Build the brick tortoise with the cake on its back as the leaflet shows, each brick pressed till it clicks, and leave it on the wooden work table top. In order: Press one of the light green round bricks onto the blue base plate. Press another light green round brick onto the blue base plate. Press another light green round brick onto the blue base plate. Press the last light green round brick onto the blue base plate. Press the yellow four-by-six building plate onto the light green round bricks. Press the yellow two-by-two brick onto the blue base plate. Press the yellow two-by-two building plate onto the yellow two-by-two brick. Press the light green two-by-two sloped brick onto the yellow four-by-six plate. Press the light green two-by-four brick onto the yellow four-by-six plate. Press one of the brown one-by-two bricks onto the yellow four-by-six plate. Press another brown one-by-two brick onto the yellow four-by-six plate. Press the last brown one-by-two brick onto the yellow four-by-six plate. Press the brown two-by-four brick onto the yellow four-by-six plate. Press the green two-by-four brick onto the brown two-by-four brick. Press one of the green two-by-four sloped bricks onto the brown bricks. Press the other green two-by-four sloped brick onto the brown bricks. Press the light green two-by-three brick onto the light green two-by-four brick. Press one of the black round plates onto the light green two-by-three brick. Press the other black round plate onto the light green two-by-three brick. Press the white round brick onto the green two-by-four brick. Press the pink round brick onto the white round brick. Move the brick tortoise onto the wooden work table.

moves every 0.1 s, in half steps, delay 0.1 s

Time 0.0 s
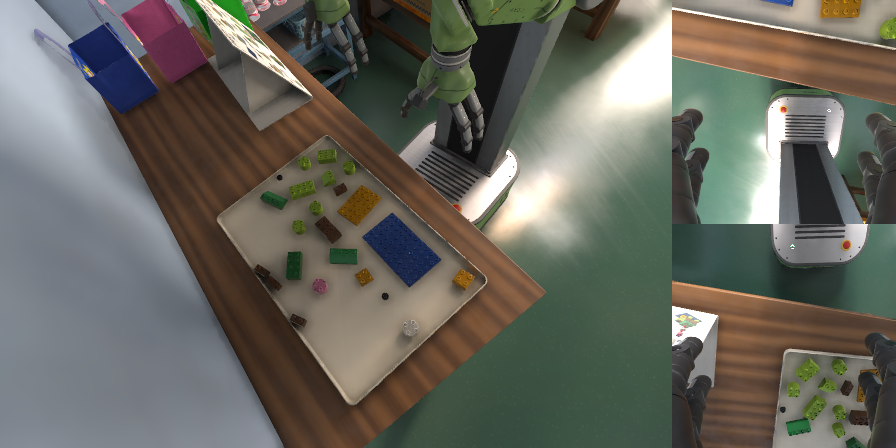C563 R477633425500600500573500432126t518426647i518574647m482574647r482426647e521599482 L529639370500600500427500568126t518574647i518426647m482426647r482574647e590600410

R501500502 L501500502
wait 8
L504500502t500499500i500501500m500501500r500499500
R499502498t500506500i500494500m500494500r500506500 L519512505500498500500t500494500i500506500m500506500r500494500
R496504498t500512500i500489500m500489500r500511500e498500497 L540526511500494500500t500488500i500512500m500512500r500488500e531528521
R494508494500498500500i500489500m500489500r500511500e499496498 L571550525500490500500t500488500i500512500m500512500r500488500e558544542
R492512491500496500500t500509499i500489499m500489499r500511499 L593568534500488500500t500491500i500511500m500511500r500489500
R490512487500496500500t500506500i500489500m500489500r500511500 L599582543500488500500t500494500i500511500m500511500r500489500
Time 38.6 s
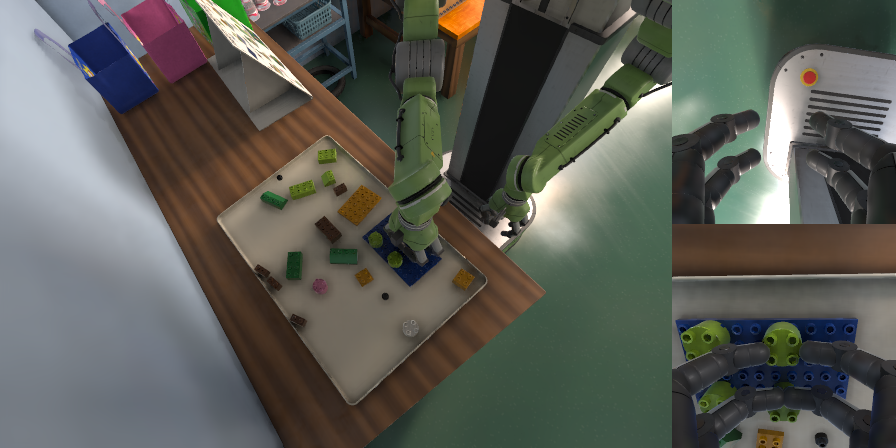C563 R512681322497600503564504423020t518483631i518519632m482506627r482493627e521627396 L579739359500600500428500570040t518528646i518472646m482472646r482528646e632632393

R498502504
R498502501
R500502500
R500508500
R500514503
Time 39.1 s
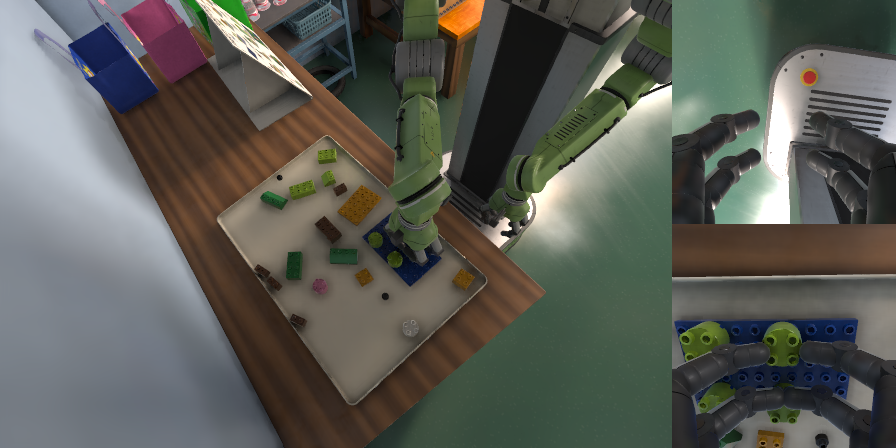C563 R512681322498600503564504423021t518483630i518519632m482506627r482493627e521627396 L579739359500600500428500570040t518528646i518472646m482472646r482528646e632632393

R501518504
R499522506
R501524507
R501526507
R501526507
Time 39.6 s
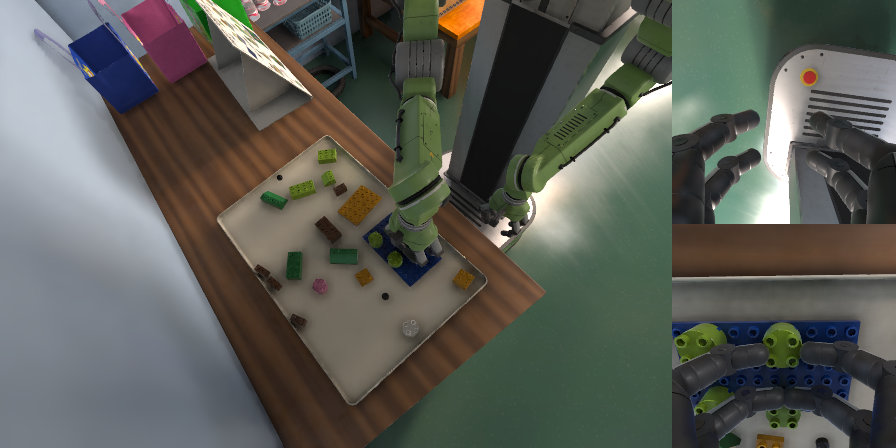C563 R512682322498600502564503423021t518482629i518520630m482506627r482493627e521628396 L579739359500600500429500570040t518528646i518472646m482472646r482528646e632632393

hold
hold
R501510504t500504499i500493498m500498499r500502499
R500498503t500500501i500499500m500499500r500501500
R500492503t500499500i500501500m500501500r500499500
R498486501t500498499i500502500m500502500r500498500
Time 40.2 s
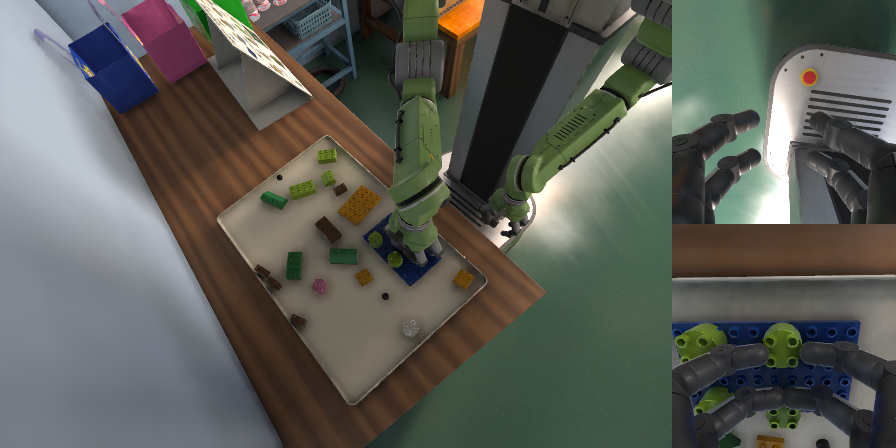C563 R512682322498600503564504423022t518482629i518520630m482506628r482493628e521627396 L579739359500600500428500570040t518528646i518472646m482472646r482528646e632632393

R500476500t500497500i500503500m500503500r500497500
R498470504t500500499i500500501m500501500r500499500
R487474516500498500500t500496501i500505500m500512502r500489502
R470482529499496498500t500491502i500510500m500518502r500483502
R452490552499492498500t500486505i500516508m500523504r500478504
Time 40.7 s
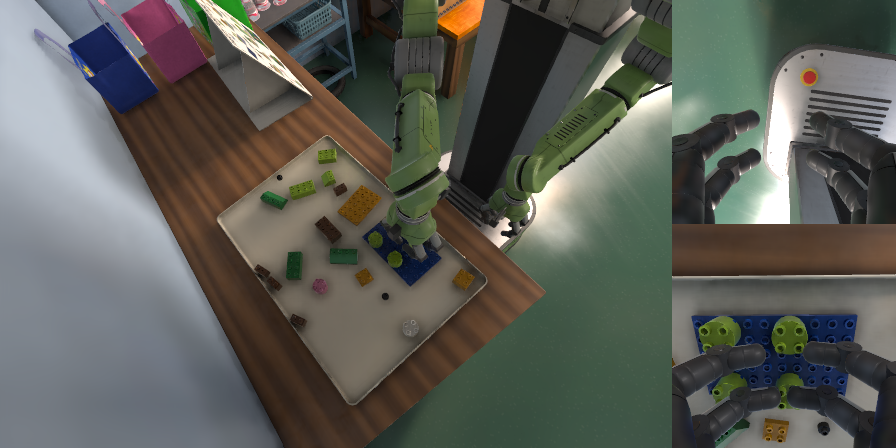C563 R509676325498600502565503424032t518477629i518525630m482516629r482484629e520626399 L579739359500600500429500570040t518528646i518472646m482472646r482528646e632632393

R437498571499490498500t500488505i500514509m500519505r500482505
R433500582499490498500i500508506
R435500585499490498500i500501500r500494503
R441500589502488499500i500497496m500502501
R448502588502488499500
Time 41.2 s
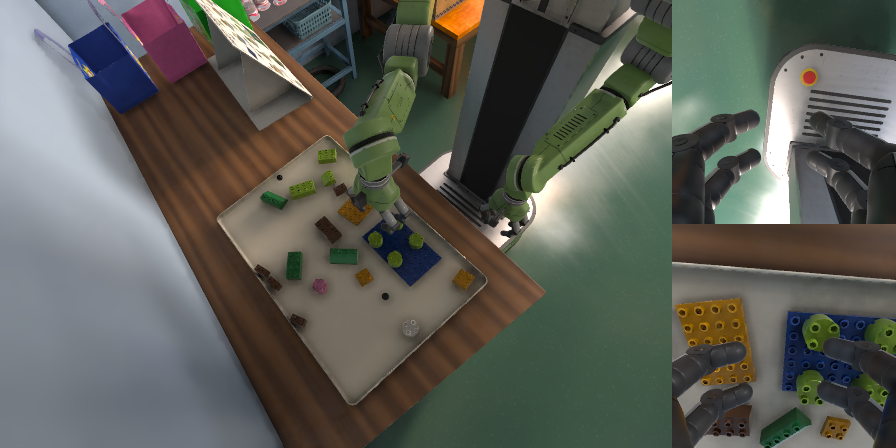C563 R491676347500600500573500432054t518465635i518535636m482535634r482465635e517630416 L579739359500600500428500570040t518528646i518472646m482472646r482528646e632632393

R461504573500490500500
R474506551500494500500
R487506526
R495504509
hold
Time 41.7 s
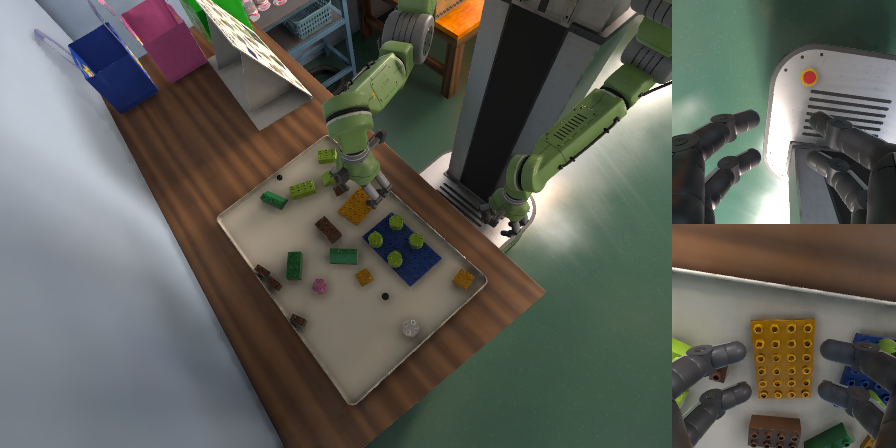C563 R486677356500600499576499434054t518465635i518535634m482535634r482465635e518631425 L579739359500600500428500570040t518528646i518472646m482472646r482528646e632632393

R500500500
hold
hold
hold
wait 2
R500518497500498500500e500500500
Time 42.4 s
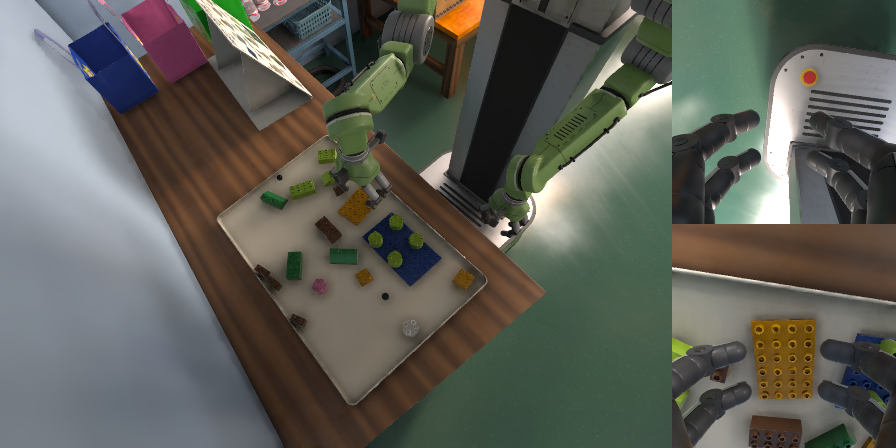C563 R486677356500600500576500434054t518465635i518535634m482535634r482465635e518631424 L579739359500600500428500570040t518528646i518472646m482472646r482528646e632632393

R499536496
R500540497
R500532500500500500500
R500520500
R500512500t500502497i500497496m500497496r500503496
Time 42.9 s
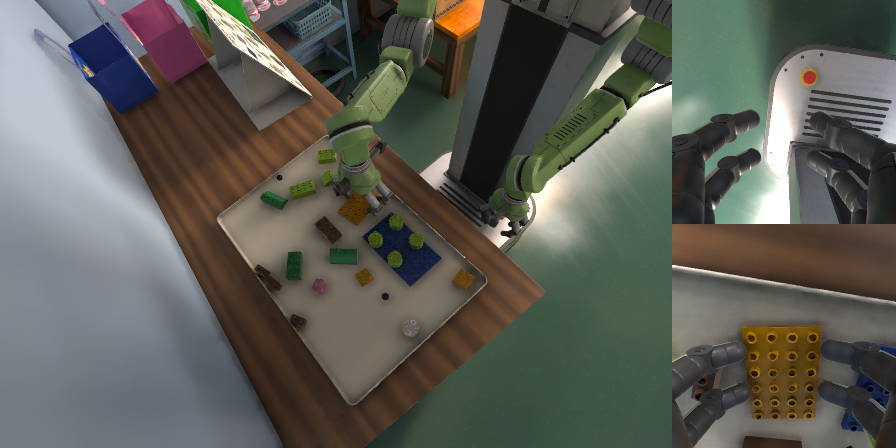C563 R486685355500600500576500435054t518465634i518535634m482535634r482465635e518633424 L579739359500600500428500570040t518528646i518472646m482472646r482528646e632632393

Rt500509496i500492496m500492496r500508496
R500502503t500501500i500499500m500499500r500501500
Rt500502500i500497501m500496501r500504501
Rt500503499i500494499m500494499r500506499
R500492500t500503499i500495499m500495499r500505499
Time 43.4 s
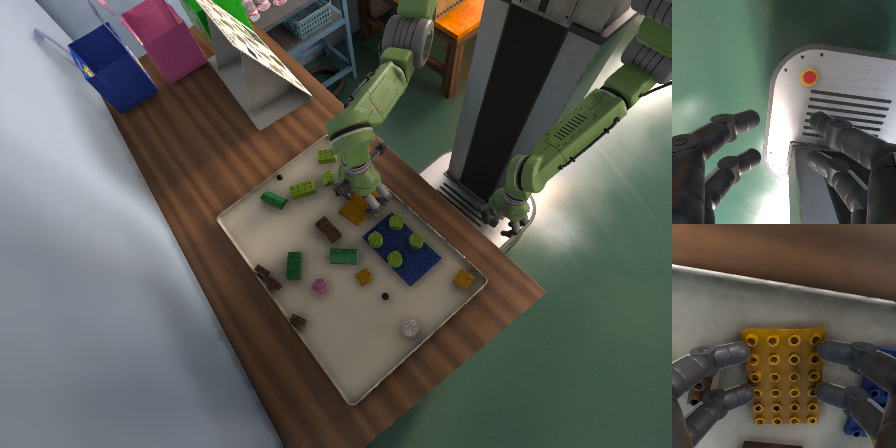C563 R486685356500600500576500435048t518468633i518532633m482532633r482468633e518634425 L579739359500600500428500570040t518528646i518472646m482472646r482528646e632632393

R500484500m500494499
R500470500t500504499i500494498m500493498r500506498
R501458502t500505499i500493498m500492498r500507498
R501454502t500506498i500492497m500491497r500508497
R500462500500498500500i500491497m500490497r500509497
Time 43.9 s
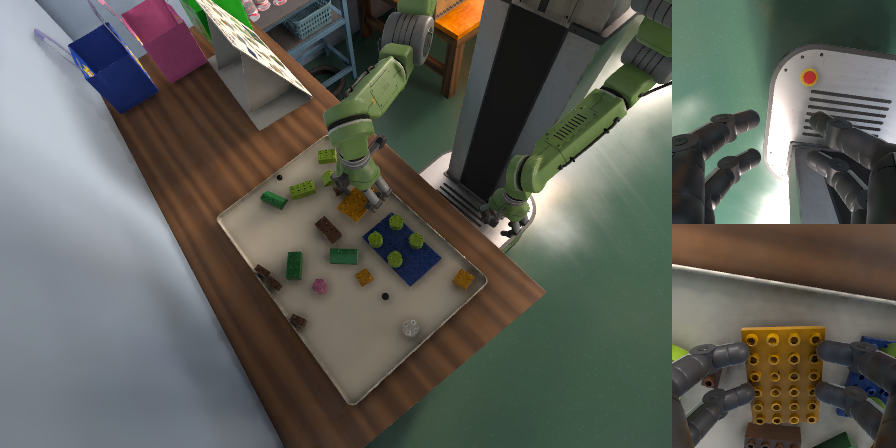C563 R486677356500600500576500435048t518468633i518532633m482532633r482468633e518631424 L579739359500600500428500570040t518528646i518472646m482472646r482528646e632632393

R502478490500486500500t500507498i500490497m500489497r500510497
R507492479502470499500i500489497r500511497
R514498466502448499500
R521498455500432500500
R526498449498424501500
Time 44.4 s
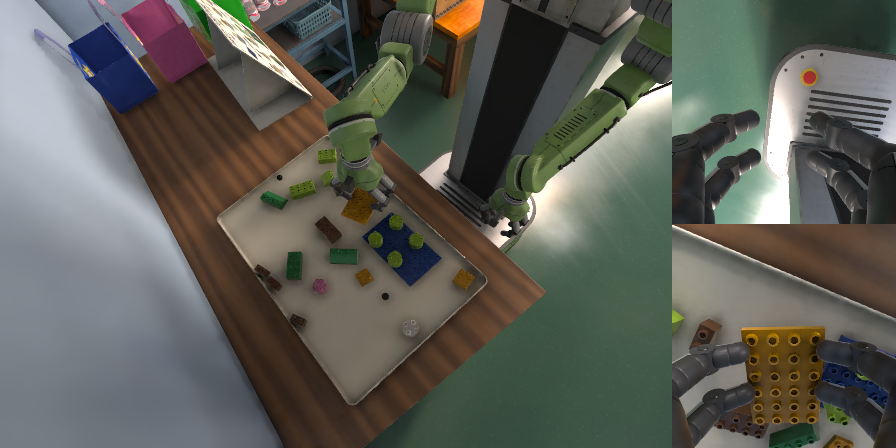C563 R490675348500600501596500472048t518468633i518532633m482532633r482468633e516627419 L579739359500600500428500570040t518528646i518472646m482472646r482528646e632632393

R528498449497422500500
R528500449499422498500
R530500451499422498500
R532498451498424501500
R534498452497426500500
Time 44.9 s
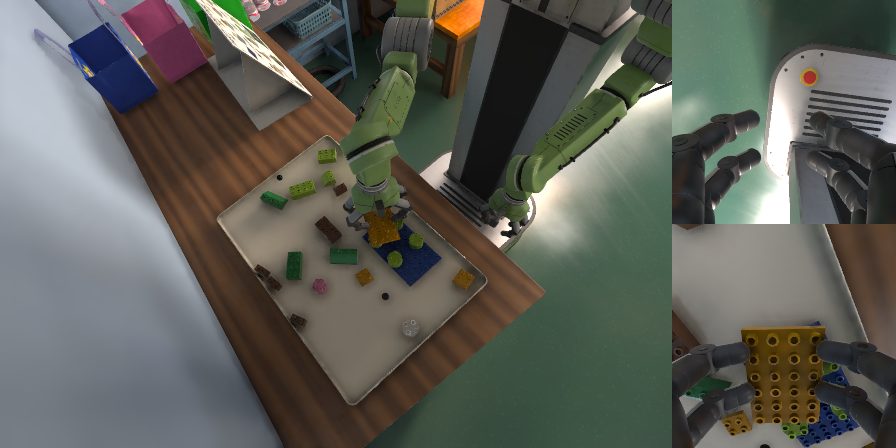C563 R497675335500600501594500535048t518468633i518532633m482532633r482468633e517623408 L579739359500600500428500570040t518528646i518472646m482472646r482528646e632632393

R527504463497440500500
R520510477497458500500
R511508488498478501500
hold
hold
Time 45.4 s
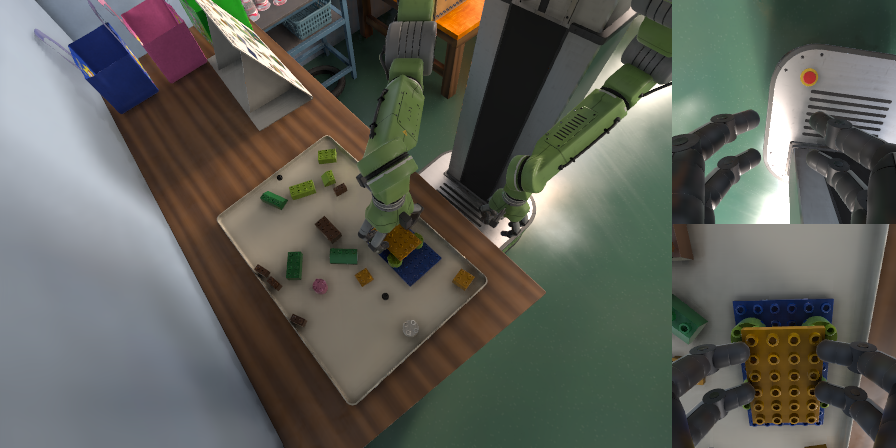C563 R501676329500600500577500564048t518468633i518532633m482532633r482468633e517622404 L579739359500600500429500570040t518528646i518472646m482472646r482528646e632632393

hold
hold
R500502503499502498500
R500506503
R500508503
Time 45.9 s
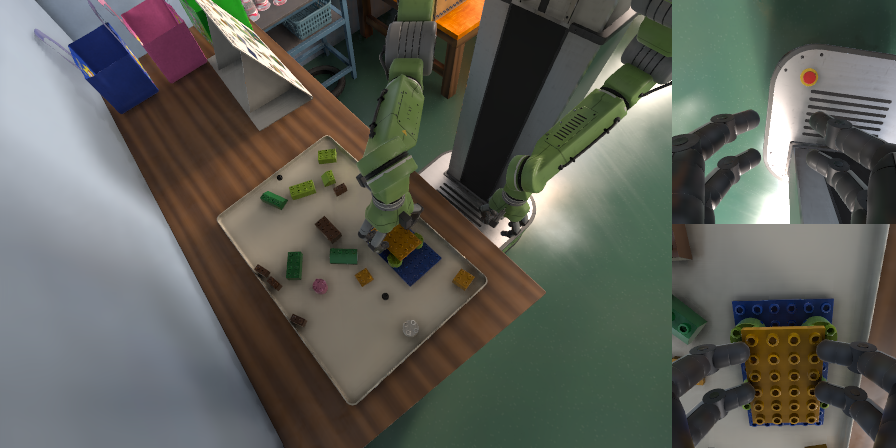C563 R501677329500600500577500563048t518468633i518532633m482532633r482468633e517622404 L579739359500600500428500570040t518528646i518472646m482472646r482528646e632632393

R498506501
R498504501
R501504502
R501502504
R498502504
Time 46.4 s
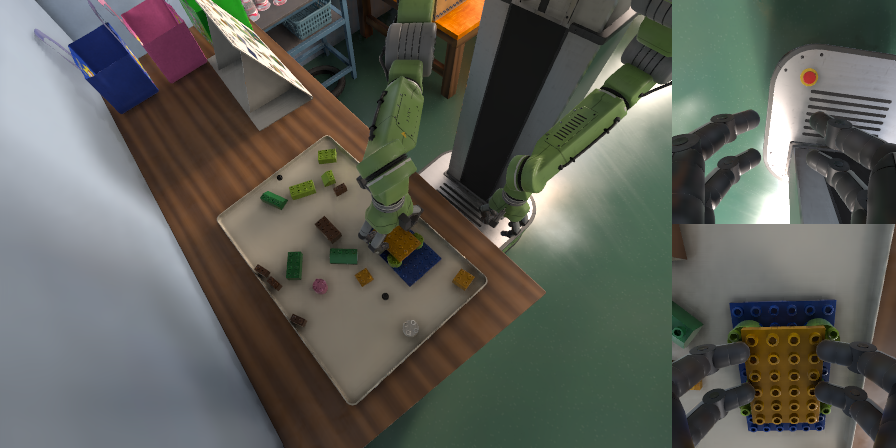C563 R501678329500600499578500563048t518468633i518532633m482532633r482468633e517623405 L579739359500600500428500570040t518528646i518472646m482472646r482528646e632632393

R498502501
R499504498
R500508500
R500514503
R501520504
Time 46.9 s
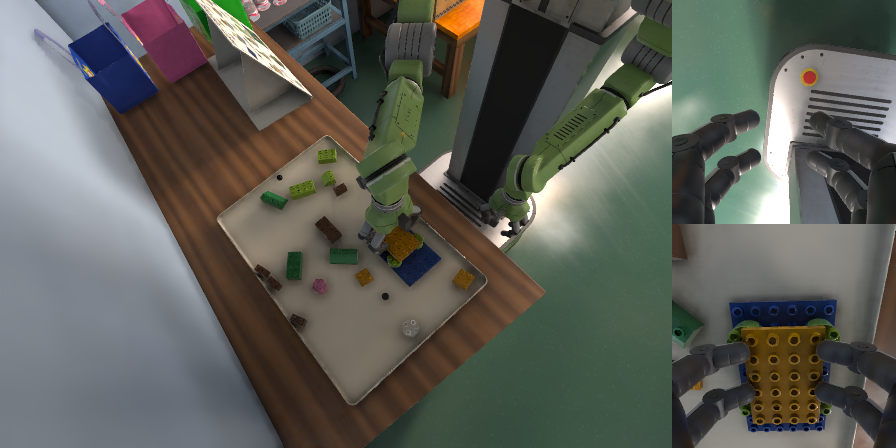C563 R501679329500600499578501563048t518468633i518532633m482532633r482468633e517623404 L579739359500600500428500570040t518528646i518472646m482472646r482528646e632632393

R501526507
R501534507
R502538509
R502536509
hold
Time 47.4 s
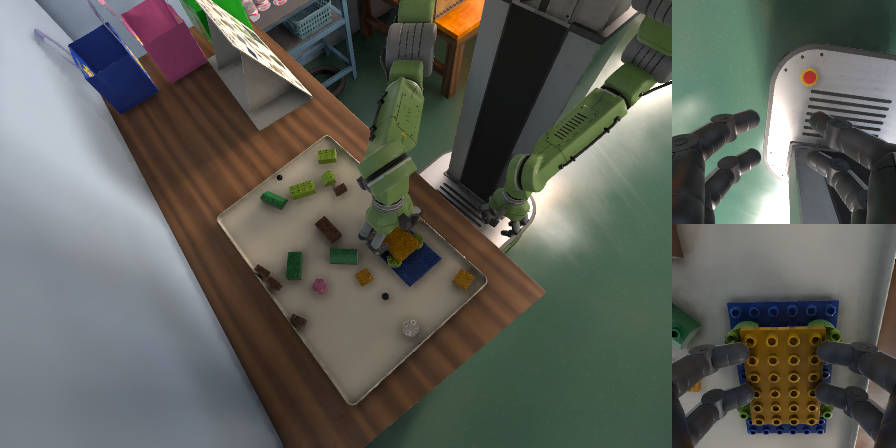C563 R501680329500600498578502563048t518467632i518531631m482532632r482467633e517624405 L579739359500600500428500570040t518528646i518472646m482472646r482528646e632632393

hold
R499516506t500504499i500495499m500494499r500506499e501496504 Le500502500
R498498504t500500501i500499500m500499500r500501500
R500492503i500501501m500501501r500499501
R500486503t500498503i500502503m500502503r500498503
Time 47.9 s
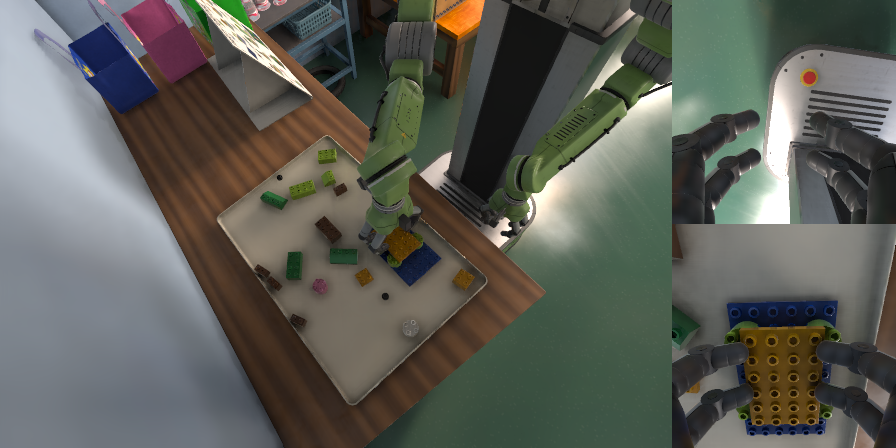C563 R501679329500600500578500563049t518467633i518532632m482532632r482467633e517623405 L578739358500600500428500570040t518528646i518472646m482472646r482528646e632632393

R500476503t500498502
R502470499t500502498i500498498m500498498r500502497
R515478483500498500500t500510496i500492497m500491497r500509496
R532492467500494500500t500513496i500490496m500489496r500511496
R557500444500490500500i500491498m500491498r500510498
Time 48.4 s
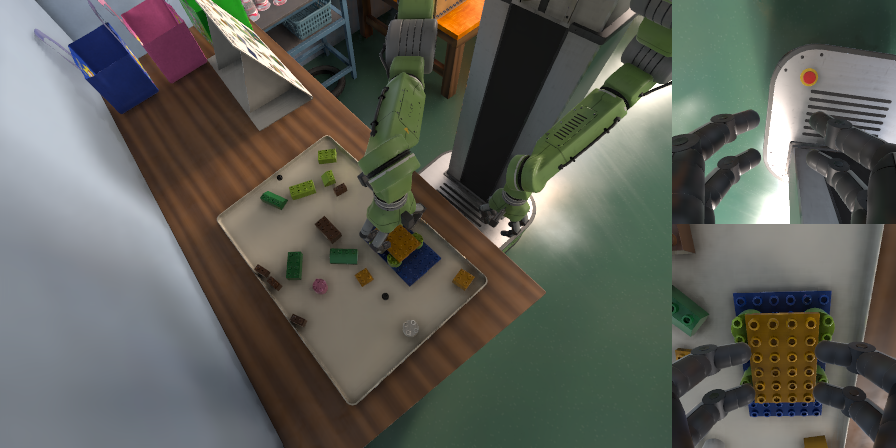C563 R504674326500600500576500565037t518474631i518527631m482527631r482472631e518620401 L579739359500600500428500570040t518528646i518472646m482472646r482528646e632632393

R579500426500488500500t500506499i500494499m500494499r500506499
R592498423500488500500i500499500m500499500r500501500
R598498427499488498500t500504499i500498499m500497499r500502499
R601498434497488500500t500498500i500499500m500499500r500502500
R602498441497488500500i500498500m500498500
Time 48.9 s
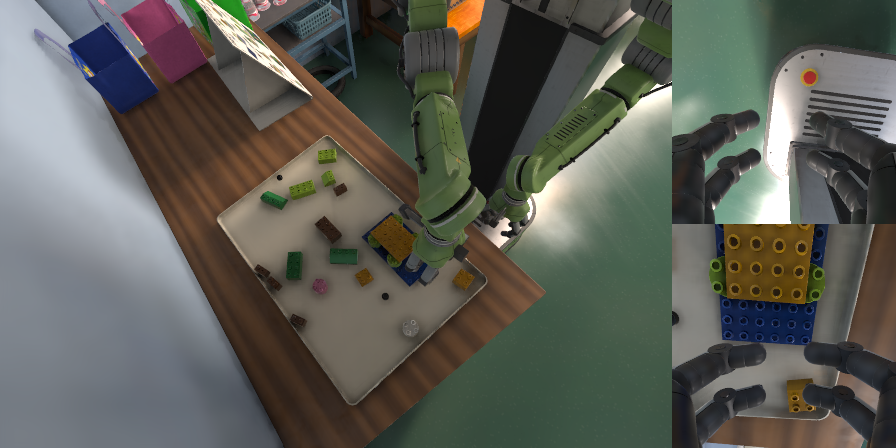C563 R531675305500600501568500573026t518480630i518521630m482521630r482479630e526613384 L579739359500600500429500570040t518528646i518472646m482472646r482528646e632632393

R583498456497490500500t500500499i500494498m500494498r500506498
R559498471497492500500t500501500i500499500m500499500r500501500
R530498486t500504499i500496499m500495498r500504498
Rt500500501i500502501m500503501r500498501
Ri500502501r500498501
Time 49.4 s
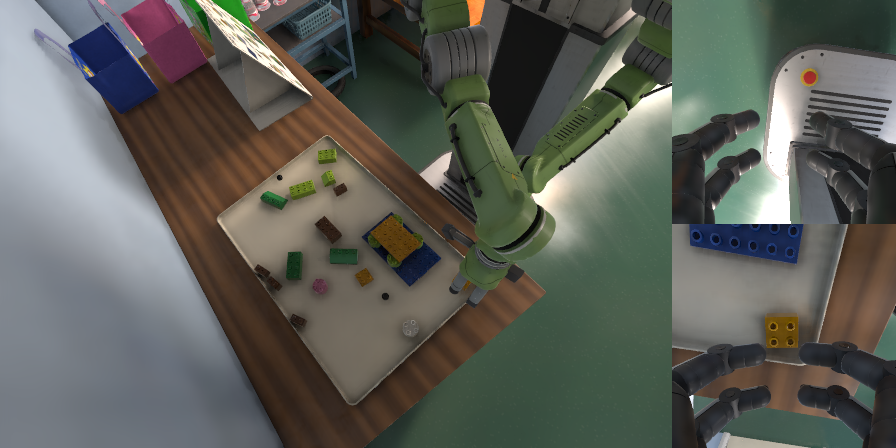C563 R541674300500600500565500576022t518481630i518518629m482518629r482482629e533609376 L579739359500600500429500570040t518528646i518472646m482472646r482528646e632632393

hold
R500502503
R498520501
R497536500
R497538500
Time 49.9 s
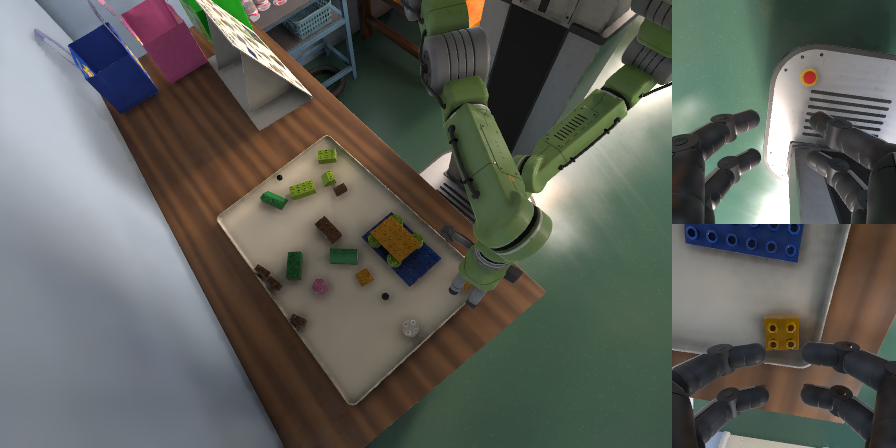C563 R541679299500600500565500576024t518480630i518520630m482520630r482480630e533610376 L579739359500600500428500570040t518528646i518472646m482472646r482528646e632632393

R498532501499500498500
R500522503
R500512503t500503500i500498500m500498500r500502500
Rt500506500i500496500m500495500r500505500
hold
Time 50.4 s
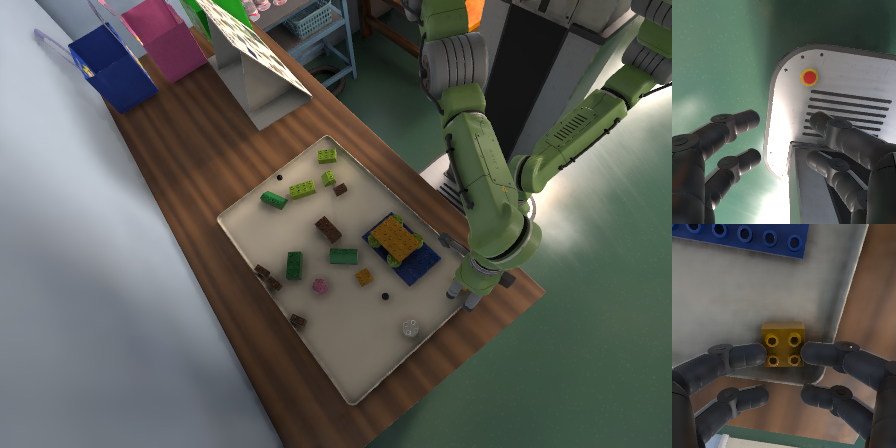C563 R541683300500600500565500576018t518484630i518518630m482518630r482482630e532612376 L579739359500600500429500570040t518528646i518472646m482472646r482528646e632632393

Ri500496500m500495500r500505500
Rt500497500i500500501m500495500r500505500
Rt500497500r500505500
Rm500495500r500504500
Rt500502499i500497499m500498499r500502499
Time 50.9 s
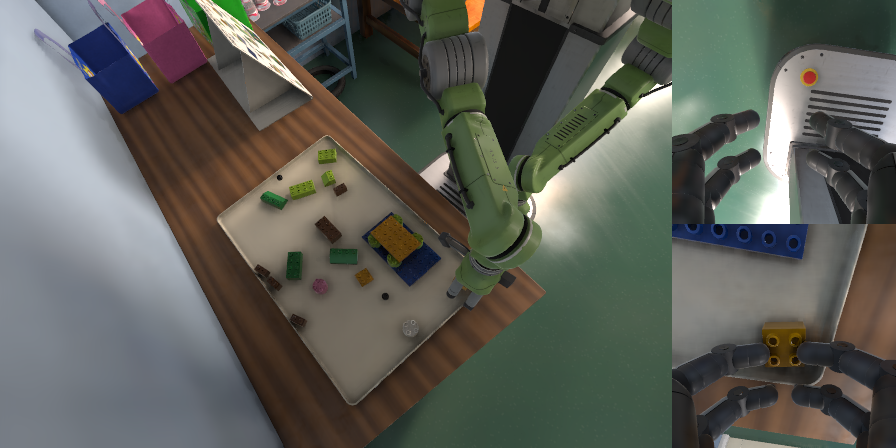C563 R541683300500600500565500576019t518482630i518517630m482512630r482488630e532612376 L579739359500600500428500570040t518528646i518472646m482472646r482528646e632632393

Rt500505498i500493497m500495497r500504497
Rt500508497i500490495m500493495r500507495
hold
R498492501t500508497i500488495m500495497r500506497
R500484503m500496499r500504499
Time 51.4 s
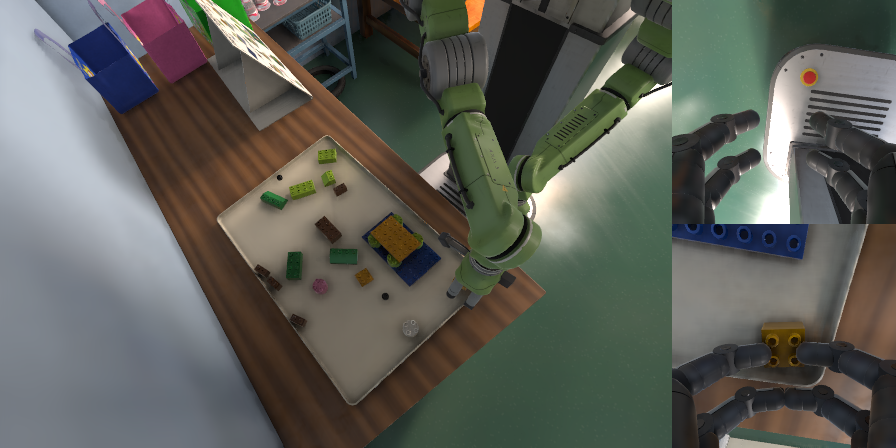C563 R541683300500600500565500576017t518484630i518517630m482506627r482494627e532612376 L579739359500600500428500570040t518528646i518472646m482472646r482528646e632632393

R501468502t500507497i500490496m500498500r500502500
R500458503t500505498i500493497m500501501r500499501
R500448503t500504498i500494497m500502501r500498501
R495448504500502500500i500493497m500501501r500499501
R479466509500506500500t500505497i500492496m500499500r500501500
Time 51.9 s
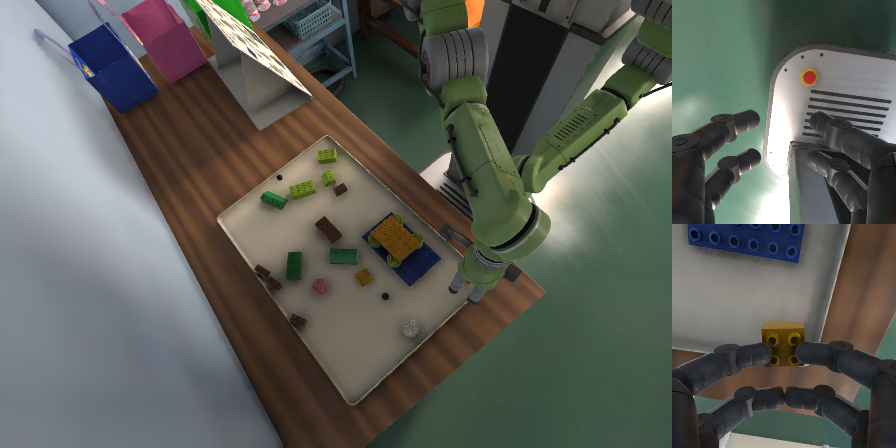C563 R541672300500600499565501576016t518484631i518517631m482508628r482492628e532609377 L579739359500600500428500570040t518528646i518472646m482472646r482528646e632632393

R455488518503510500500i500491496m500498499r500502499
R422498534503516500500t500506496i500490495m500497498r500503498e466510528 Le498502501
R403498545500520500500t500504498i500493497m500501500r500499500
R413500545500518500500
R439504533501512502500t500505497i500492496m500499500r500501500
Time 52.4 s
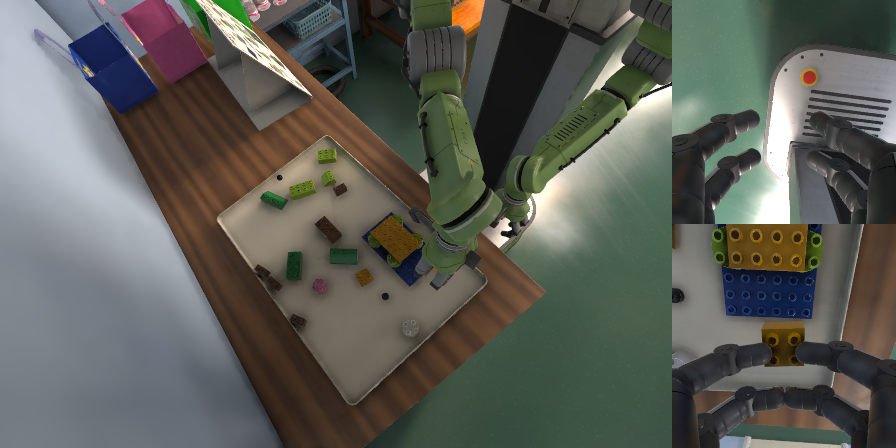C563 R520671309501600499576500566016t518484631i518516631m482508628r482492628e524613385 L578739359500600500428500570040t518528646i518472646m482472646r482528646e632632393

R470520517501506502500t500506497i500491496m500498499r500502499
R491538505t500505497i500492496m500499499r500501499
R498538501t500504497i500494497m500501500r500499500
R500528503t500504498m500501501r500499501
R500514503500502500500
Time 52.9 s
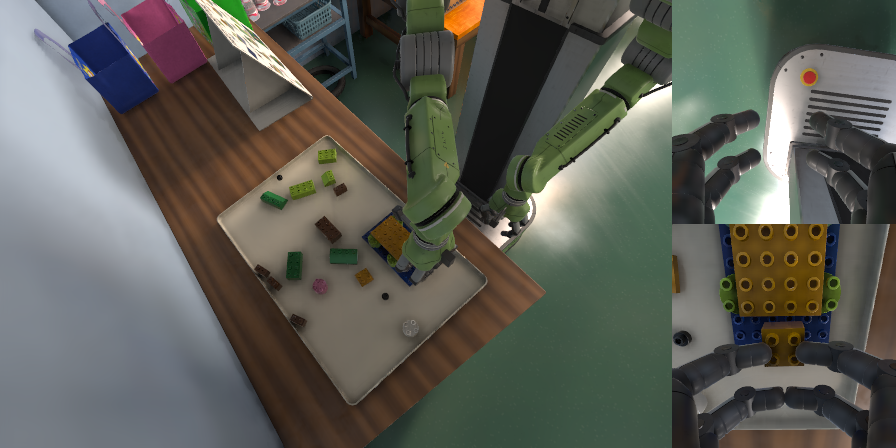C563 R518679310500600500577500564016t518484631i518516631m482508628r482492628e522616387 L579739359500600500428500570040t518528646i518472646m482472646r482528646e632632393

hold
hold
hold
R495502504498500501500
R492504506498502501500
R494506505498502501500
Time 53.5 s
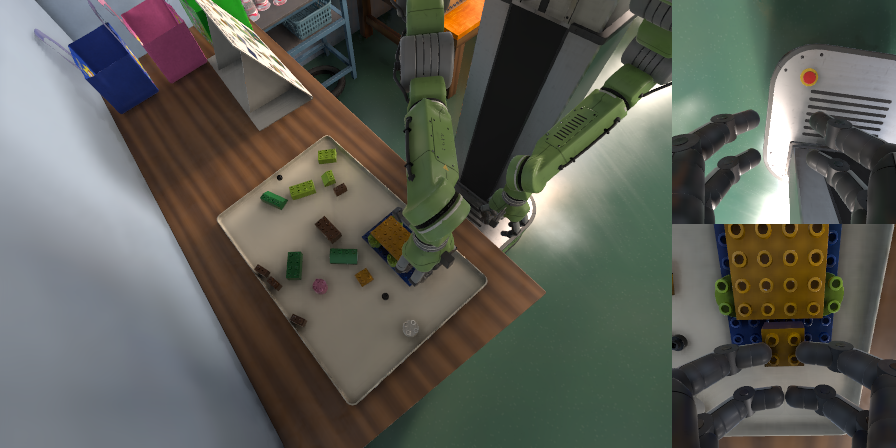C563 R517679310500600500577501564016t518484631i518516631m482508629r482492629e522617387 L579739359500600500429500570040t518528646i518472646m482472646r482528646e632632393

R497506503
R500506503
R498502504
hold
R497502503
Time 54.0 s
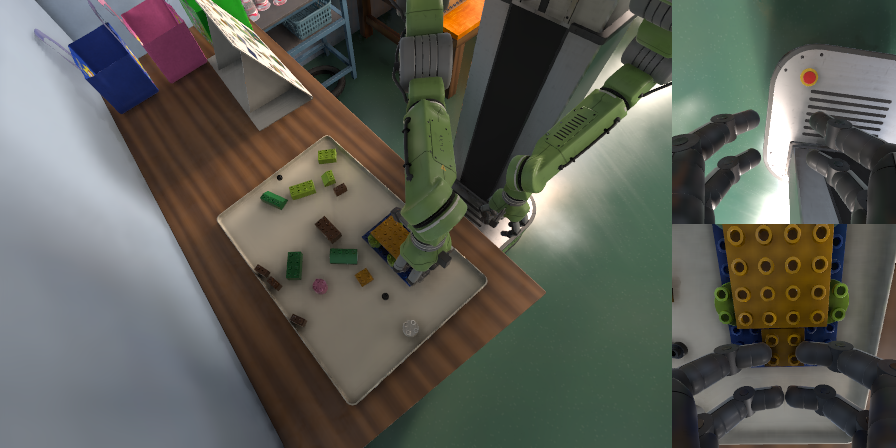C563 R517681310499600499578501563016t518484631i518516631m482508629r482492629e522618388 L579739359500600500428500570040t518528646i518472646m482472646r482528646e632632393

R500502500
hold
R501508502t500505497i500493497m500499499r500501499
R500514503i500492497m500498499r500502499
R501518504t500506497i500491496m500497498r500503498
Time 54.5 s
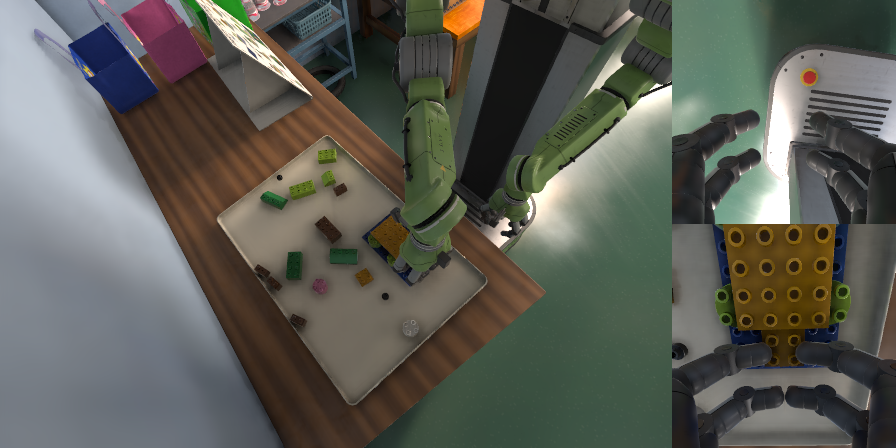C563 R517681310499600499578501563017t518484630i518517630m482508628r482492628e522618388 L579739359500600500429500570040t518528646i518472646m482472646r482528646e632632393

R499524506i500490496m500496498r500504498
R499526506t500507497i500489496m500496498r500504498
R501526507i500488496m500496498r500504498
R501526507
R501526507502500499500
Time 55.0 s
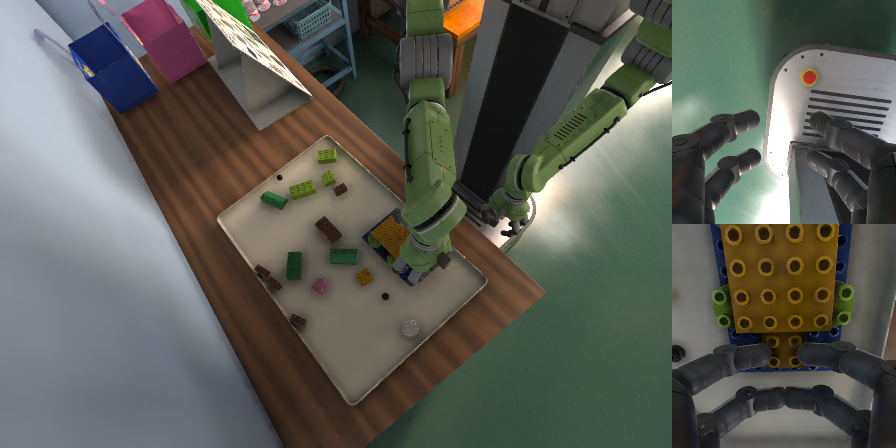C563 R517682310498600499578502563017t518484629i518517629m482506627r482494627e522619388 L579739359500600500428500570040t518528646i518472646m482472646r482528646e632632393

hold
hold
R499510506t500504499i500494499m500498499r500502499
R500498503t500500501i500499500m500499500r500501500
R500492503t500499500i500501500m500501500r500499500
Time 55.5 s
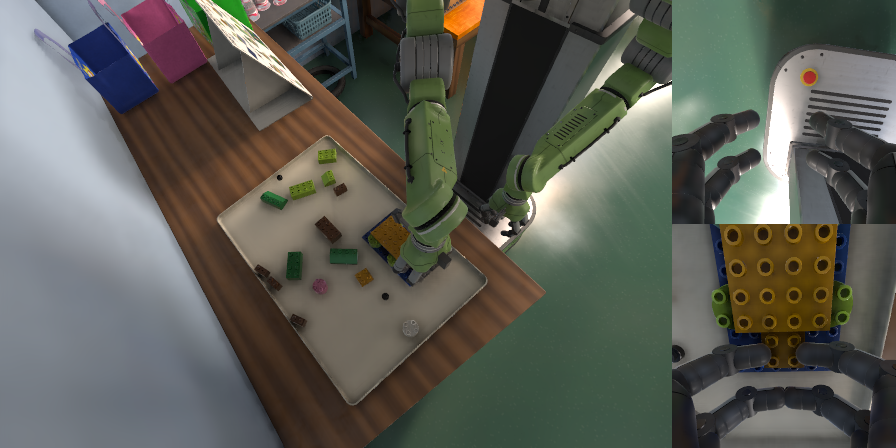C563 R517682310499600500578501563017t518484630i518517629m482507628r482494628e522618387 L579739359500600500428500570040t518528646i518472646m482472646r482528646e632632393

R500486503t500498499i500502499m500502500r500498500
R500476503t500497500i500503500m500503500r500497500
R497470503t500495500i500506500m500507501r500493501
R483472495500502500500t500497501i500504501m500511502r500489502
R463482489500506500500t500499501i500502501m500510502r500490502
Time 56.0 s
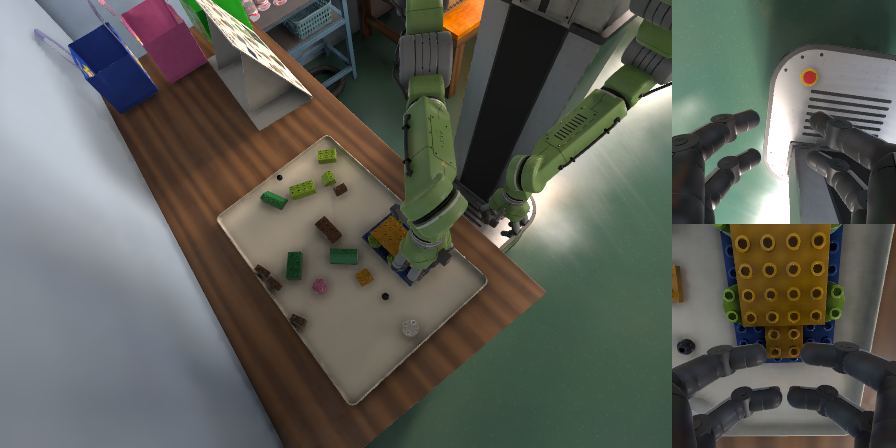C563 R514676310499600499578501562027t518479630i518522629m482515629r482485629e522617387 L579739359500600500428500570040t518528646i518472646m482472646r482528646e632632393

R437490479500510500500i500499501
R416496475502512499500r500496501
R404498477500514497500m500502501
R407500483499514498500
R424508489498510501500
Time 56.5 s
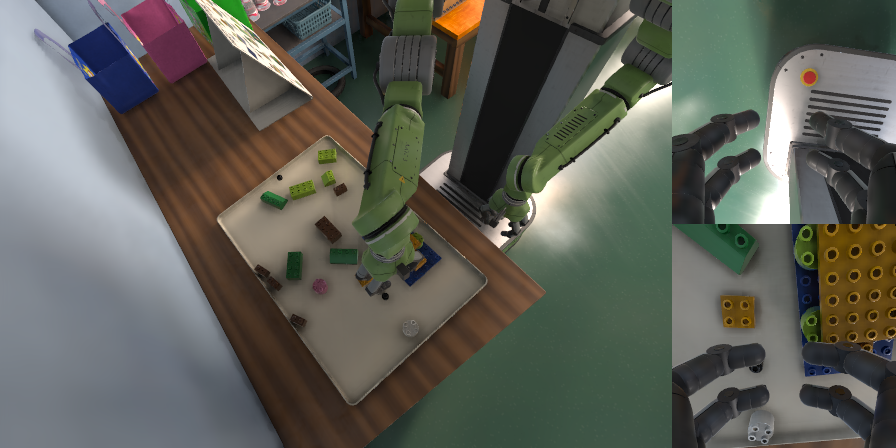C563 R494676304500600500584499554025t518479630i518521630m482520630r482480630e511610379 L579739359500600500428500570040t518528646i518472646m482472646r482528646e632632393

R448512493498506501500
R475510497
hold
R500500503
hold
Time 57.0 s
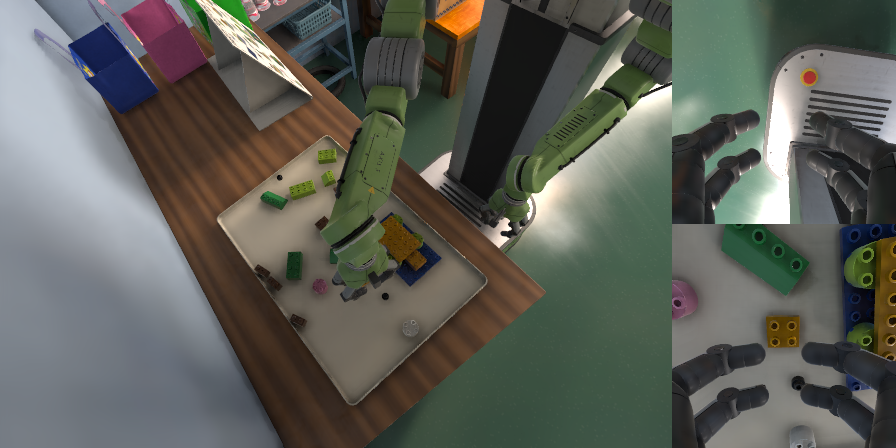C563 R487678303500600500586500551025t518480630i518520630m482520631r482480630e508609377 L579739359500600500428500570040t518528646i518472646m482472646r482528646e632632393

hold
hold
R500518503
R501536504
R501538504
R501528502
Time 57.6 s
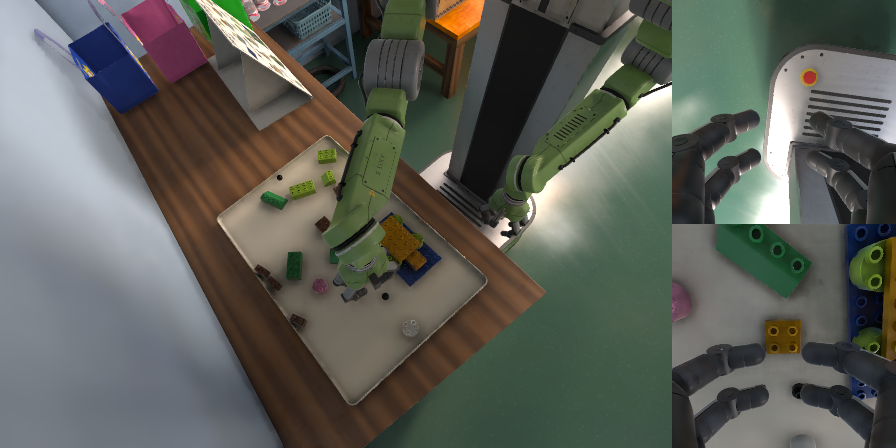C563 R487683303500600500586500551025t518480630i518520630m482520631r482480630e508610377 L579739359500600500428500570040t518528646i518472646m482472646r482528646e632632393

R500520500
R501512502t500503500i500498500m500497500r500502500
R500504503t500505500i500496500m500495500r500505500
Rt500505500
R500500503i500496500m500495500r500505500
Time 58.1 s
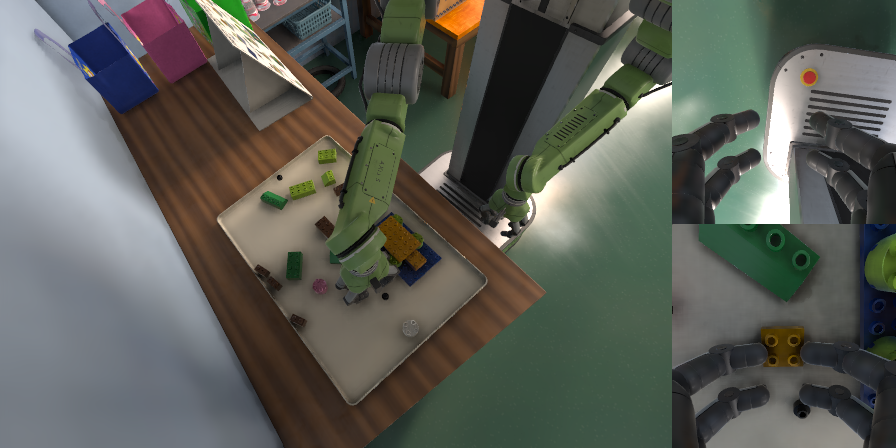C563 R487687303500600500586500551019t518483630i518518630m482517631r482482630e508611376 L579739359500600500428500570040t518528646i518472646m482472646r482528646e632632393

Rt500499500i500496500m500495500r500505500
Rt500497500i500501500m500495500r500505500
Rt500499500i500499500m500499500r500501500
Rt500502499i500496498m500497498r500502498
Rt500506498i500492497m500493496r500506496
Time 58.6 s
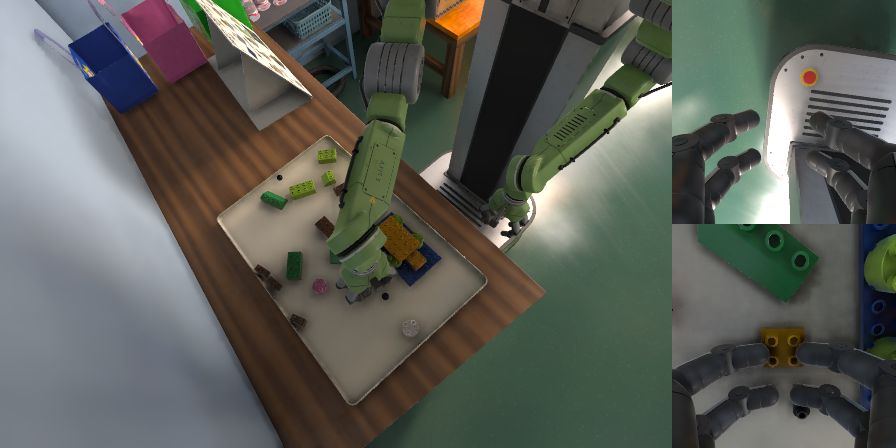C563 R487687303500600500586500551018t518482630i518517630m482512631r482488630e508611376 L579739359500600500428500570040t518528646i518472646m482472646r482528646e632632393

Rt500508497i500489495m500491494r500509495
Rm500493496
R500492503t500508497i500488495m500495498r500505498
R500484503
R501468502
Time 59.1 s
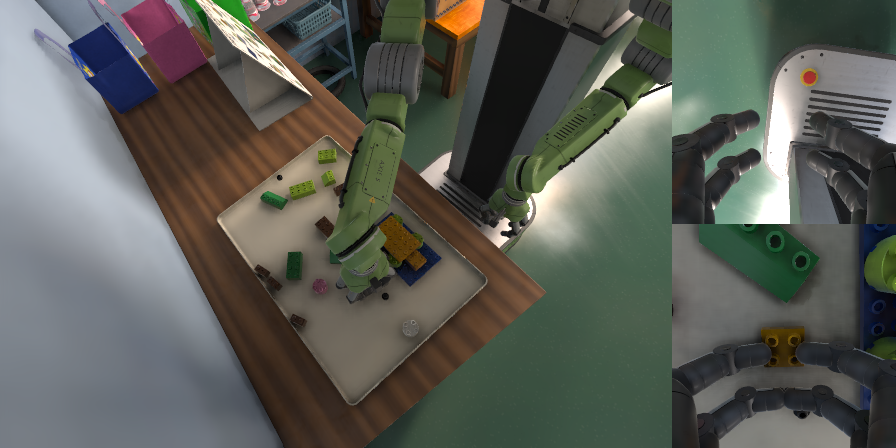C563 R487685303500600500586500551016t518484631i518516631m482506627r482493627e508611377 L579739359500600500428500570040t518528646i518472646m482472646r482528646e632632393

R501456502
R501448502
R503448503
R519466505502498499500e508486504 Le500502500
R539486507502496499500e519498508
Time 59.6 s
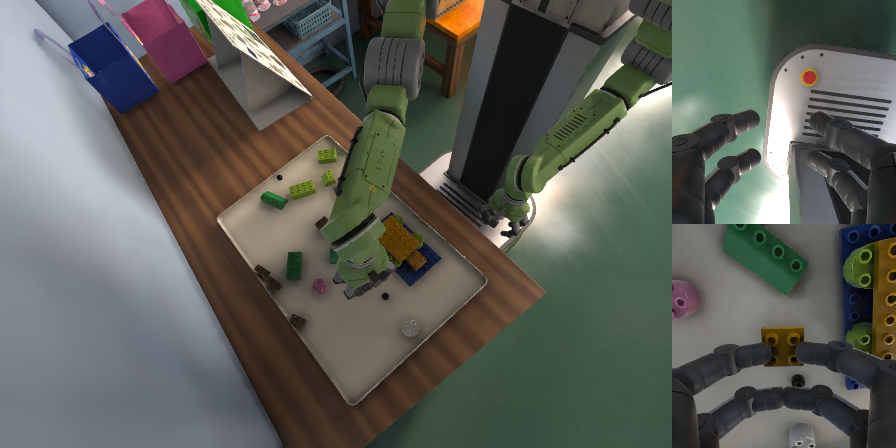C563 R488675303500600499586501551016t518484631i518516631m482506627r482493627e509608378 L579739359500600500428500570040t518528646i518472646m482472646r482528646e632632393

R567500513500490500500e534514516
R589498518500486500500
R600500525500486500500
R595500526500486500500
R574500522502488499500
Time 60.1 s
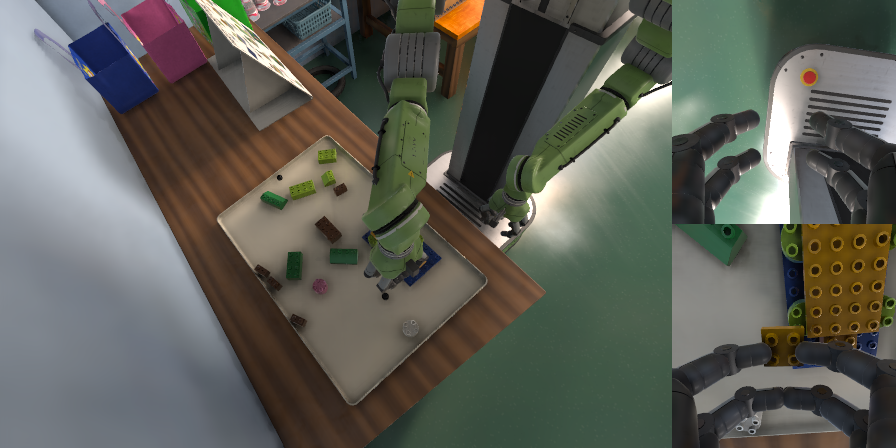C563 R508674307500600499580501560016t518484631i518516631m482506627r482493627e519614385 L579739359500600500428500570040t518528646i518472646m482472646r482528646e631632393

R552504517502492499500
R526514510
R509520505
R500514503
hold
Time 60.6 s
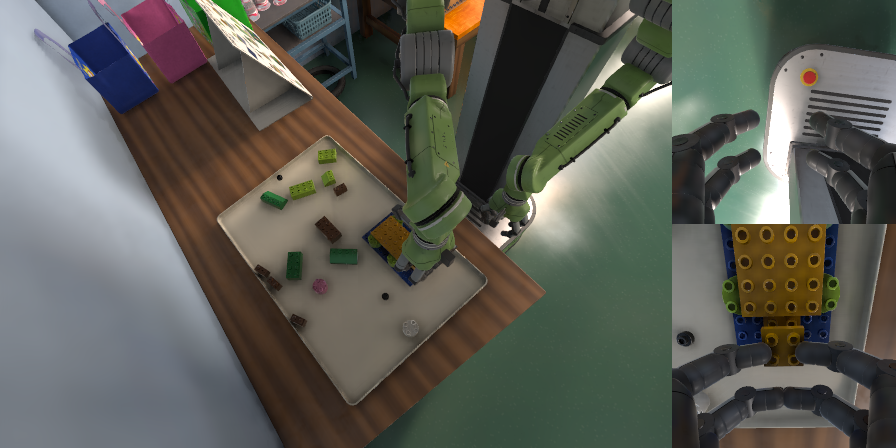C563 R518677310500600500577500564016t518484631i518516631m482506627r482493627e522616387 L579739359500600500428500570040t518528646i518472646m482472646r482528646e632632393

hold
hold
R497500505498500501500
R495502507497500503500
R497506505
R498506504498502501500
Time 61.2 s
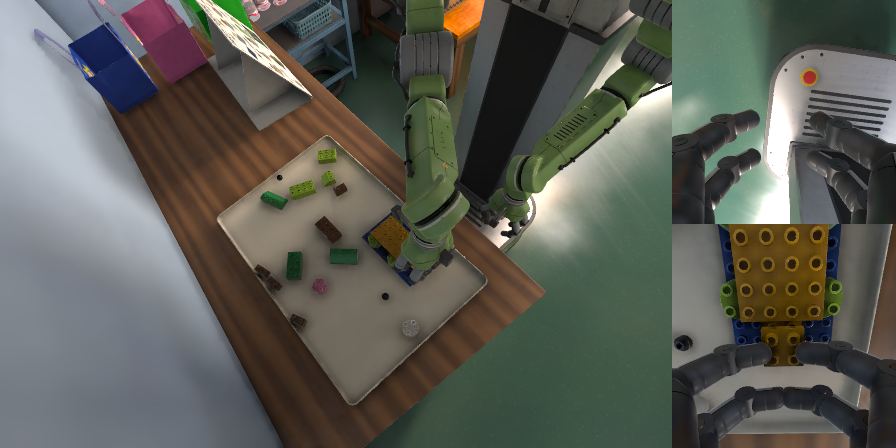C563 R517678310499600499577501564016t518484631i518516631m482506627r482493627e522617388 L579739359500600500428500570040t518528646i518472646m482472646r482528646e632632393

R498506504
hold
hold
R498500501
R498502501
R501502502
